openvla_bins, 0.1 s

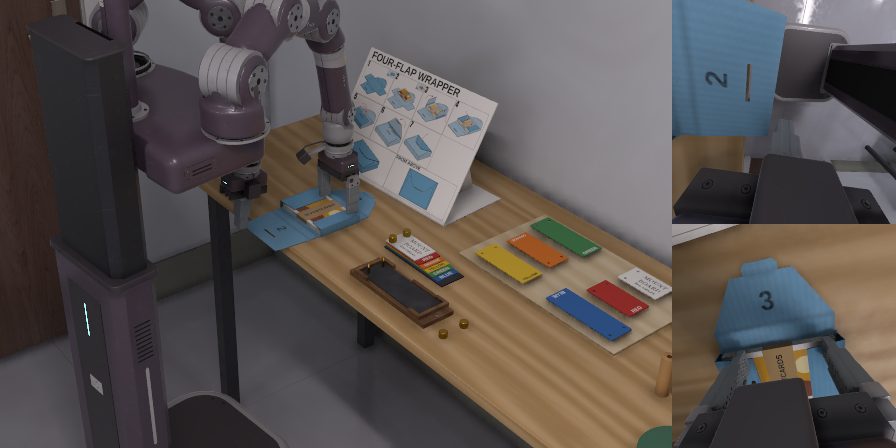R 5 -58 2520, 0 86 51, 60 41 -69, 93. L -214 -5 2441, -11 88 46, -79 20 -57, 0. Base. Camera 1312, 0 -85 -53

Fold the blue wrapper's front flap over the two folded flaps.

128 128 128 128 128 128 253 128 130 130 128 128 128 0 128 128 128
